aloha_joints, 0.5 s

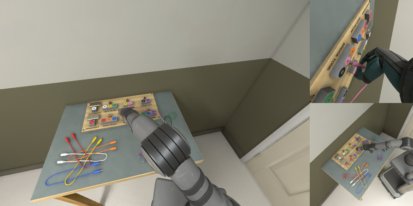R joints -67 38 -24 97 12 -10 -58, 496 403 70, 76 -12 -64, 14 99 -3, 2, tips 15 28 90, 16 48 92, 5 38 52. Torso joints 540. Base. Camera 20 172 654, 69 10 -71, 15 -99 0
[-1.165, 0.670, -0.413, 1.700, 0.206, -0.171, -1.006, 0.03, 0.015, 0.028, 0.090, 0.016, 0.048, 0.092, 0.005, 0.038, 0.052, 0.540, 0.000, 0.000, 0.000]

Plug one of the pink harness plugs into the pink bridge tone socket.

[-1.284, 0.720, -0.528, 1.727, 0.312, -0.257, -1.010, 0.00, 0.016, 0.033, 0.088, 0.017, 0.042, 0.089, 0.005, 0.038, 0.052, 0.540, 0.000, 0.000, 0.000]
